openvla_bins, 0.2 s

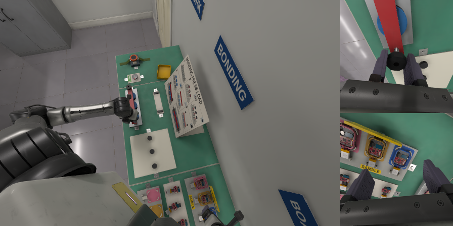R 200 477 595, 16 27 95, 71 64 -30, 94. L -224 35 789, 0 37 93, 99 16 -6, 33. Base. Head 41 69. Camera 844, 0 -36 -93

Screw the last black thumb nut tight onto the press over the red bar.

128 128 128 128 128 128 255 129 128 130 128 128 128 80 128 128 128 128 128
